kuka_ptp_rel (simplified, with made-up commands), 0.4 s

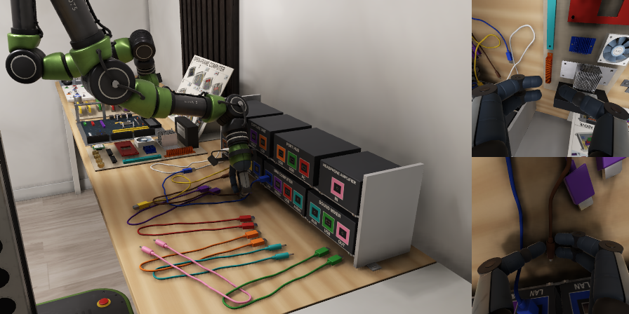R joints -6 13 64 -39 -88 -66, 519 -246 780, 5 -1 -100, 19 98 0, 12, tips 0 -15 129, 12 15 131, -12 14 131. L joints -15 -13 117 -28 -100 -79, 409 160 924, 17 -25 -95, 5 97 -24, 23, tips 0 21 129, 12 -19 130, -12 -19 131. Torso joints 736. Base. Camera 51 -1211 1305, 39 85 -36, 91 -42 0

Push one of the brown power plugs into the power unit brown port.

R: PTP_REL {A1 0.01, A2 -0.13, A3 0.21, A4 0.00, A5 -0.03, A6 -0.03}
R: GRIP(0.0)
R: SET_thumb({thumb_x 0.0, thumb_y 1.0, thumb_z 0.6})
R: SET_index({index_x 0.0, index_y -2.8, index_z 0.2})
R: SET_middle({middle_x 0.0, middle_y -2.4, middle_z 0.4})
L: PTP_REL {A1 -0.06, A2 -0.10, A3 0.12, A4 -0.02, A5 -0.01, A6 0.06}
L: GRIP(23.4)
